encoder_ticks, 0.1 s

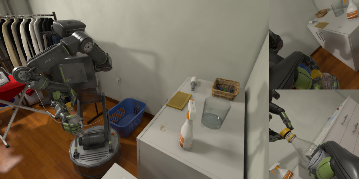R joints -9 0 -27 117 -150 14 -124, 423 60 46, 33 94 10, 94 -34 10, 23, tips 15 28 123, 20 71 124, 4 62 124, -13 63 120, -28 69 109. L joints 133 -13 -134 68 144 -111 173, 425 33 174, 3 10 -99, 51 -86 -7, 20, tips 16 -28 124, 26 -61 126, 4 -64 125, -10 -43 56, -22 -42 51. Torso joints 344. Camera 1033 276 562, -86 13 -49, 17 99 -3
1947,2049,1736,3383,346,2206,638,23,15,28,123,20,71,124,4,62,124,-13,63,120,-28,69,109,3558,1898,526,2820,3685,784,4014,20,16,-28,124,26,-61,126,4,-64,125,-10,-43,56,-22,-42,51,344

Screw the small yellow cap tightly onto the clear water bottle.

1947,2049,1737,3383,346,2207,638,8,18,57,113,20,55,121,4,56,122,-13,62,120,-27,64,108,3555,1898,526,2823,3685,789,4018,5,20,-68,105,19,-36,114,5,-42,114,-10,-44,55,-21,-42,51,344
